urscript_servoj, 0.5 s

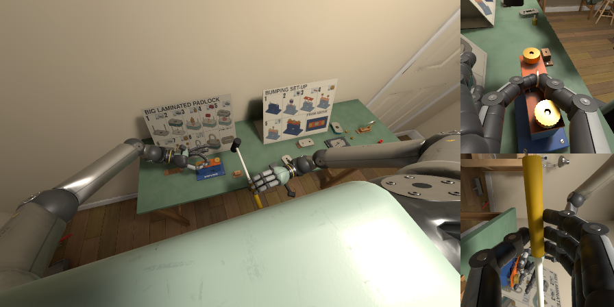R joints 40 74 -96 106 -13 58 19, 285 -167 1014, -13 99 -7, -9 6 99, 12, tips 0 -16 145, 23 14 146, 0 13 147, -23 12 147. L joints 50 30 -74 68 -54 40 102, 486 -6 954, -25 -90 -35, -96 27 -3, 0, tips 0 8 145, 23 -78 145, 0 -6 145, -23 -78 146. Torso joints 888. Base. Head -16 58. Camera 119 -21 1600, 50 -15 -85, -28 -96 0
servoj([0.7002, 1.2887, -1.6689, 1.8546, -0.2212, 1.0117, 0.3338]) # right
rq_move(231) # right
set_thumb([0.000, -0.016, 0.145]) # right
set_index([0.023, 0.014, 0.146]) # right
set_middle([0.000, 0.013, 0.147]) # right
set_ring([-0.023, 0.012, 0.147]) # right
servoj([0.8659, 0.5283, -1.2988, 1.1826, -0.9472, 0.6919, 1.7763]) # left
rq_move(255) # left
set_thumb([0.000, 0.008, 0.145]) # left
set_index([0.023, -0.078, 0.145]) # left
set_middle([0.000, -0.006, 0.145]) # left
set_ring([-0.023, -0.078, 0.146]) # left
set_torso([0.888])
set_base([0.000, 0.000, 0.0000])
set_head([-0.2856, 1.0208])

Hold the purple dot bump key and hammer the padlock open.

servoj([0.9437, 1.3108, -1.8059, 1.6074, -0.5469, 1.1675, 0.1748]) # right
rq_move(255) # right
set_thumb([0.000, 0.006, 0.135]) # right
set_index([0.023, 0.003, 0.142]) # right
set_middle([0.000, 0.000, 0.141]) # right
set_ring([-0.023, 0.001, 0.142]) # right
servoj([0.8677, 0.5274, -1.2992, 1.1791, -0.9463, 0.6931, 1.7755]) # left
set_thumb([0.000, -0.015, 0.132]) # left
set_index([0.023, -0.079, 0.145]) # left
set_middle([0.000, 0.022, 0.127]) # left
set_head([-0.2836, 1.0194])
